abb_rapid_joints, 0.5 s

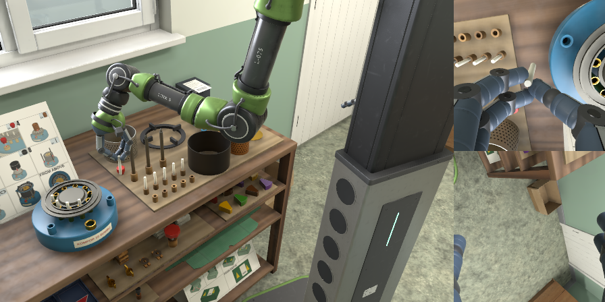R joints -2 -52 139 0 -94 -1, 212 -215 226, 55 3 -84, 84 5 55, 126, tips 0 -75 146, 12 74 147, -12 74 147. L joints 40 4 97 -30 -83 -128, 373 535 199, -5 -10 -99, -9 99 -9, 0, tips 0 8 144, 12 -10 146, -12 -2 145. Torso joints 806. Base. Camera -645 700 909, 73 -38 -57, -43 -90 3
T_ROB_R: MoveAbsJ [-1.6,-51.8,139.0,-0.3,-94.0,-1.5], vmax, fine, tool0;
T_ROB_R: g_MoveTo 126.1;
T_ROB_R: Set_thumb [0.0,-74.9,145.6];
T_ROB_R: Set_index [11.5,73.7,146.7];
T_ROB_R: Set_middle [-11.5,73.7,146.7];
T_ROB_L: MoveAbsJ [40.5,4.2,97.2,-29.7,-82.7,-127.9], vmax, fine, tool0;
T_ROB_L: g_MoveTo 0.0;
T_ROB_L: Set_thumb [0.0,7.6,144.2];
T_ROB_L: Set_index [11.5,-9.5,146.3];
T_ROB_L: Set_middle [-11.5,-1.8,144.6];
Set_torso [806.2];
Set_base [0.0,0.0,0.0];

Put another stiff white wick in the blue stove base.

T_ROB_R: MoveAbsJ [-1.7,-51.8,139.0,-0.3,-94.0,-1.4], vmax, fine, tool0;
T_ROB_R: Set_index [11.5,73.6,146.8];
T_ROB_R: Set_middle [-11.5,73.6,146.8];
T_ROB_L: MoveAbsJ [51.1,20.7,74.9,-27.9,-74.3,-131.3], vmax, fine, tool0;
T_ROB_L: g_MoveTo 0.2;
T_ROB_L: Set_thumb [0.0,2.3,141.6];
T_ROB_L: Set_index [11.5,-2.7,143.5];
T_ROB_L: Set_middle [-11.5,0.4,144.0];
Set_base [0.1,0.1,0.0];
